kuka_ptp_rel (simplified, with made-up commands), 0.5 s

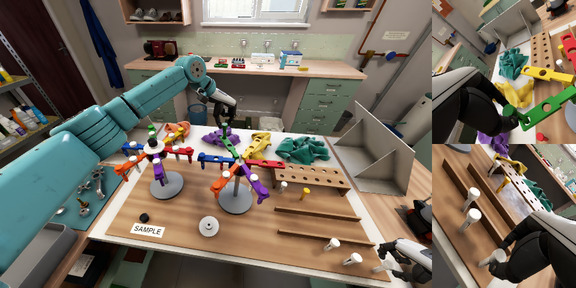R joints 85 102 -122 113 76 -15 -3, 316 -458 81, 0 0 -100, 95 31 0, 13, tips 15 28 124, 15 68 125, 7 44 73. L joints 87 14 -64 56 83 -71 -18, 620 48 306, -3 -1 -100, -56 83 1, 8, tips 15 -30 125, 15 -63 125, 7 -44 66. Torso joints 365. Base. Head 8 41. Camera 133 12 630, 75 10 -65, 14 -99 0

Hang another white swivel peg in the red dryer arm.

R: PTP_REL {A1 0.00, A2 0.09, A3 0.14, A4 0.11, A5 0.05, A6 -0.16, A7 -0.04}
R: GRIP(0.0)
R: SET_thumb({thumb_x 0.2, thumb_y 5.6, thumb_z 0.3})
R: SET_index({index_x 0.1, index_y -5.8, index_z 0.3})
R: SET_middle({middle_x 0.0, middle_y 1.0, middle_z 0.5})
L: PTP_REL {A1 -2.83, A2 0.80, A3 -2.79, A4 0.84, A5 0.32, A6 4.20, A7 -0.54}
L: GRIP(0.0)
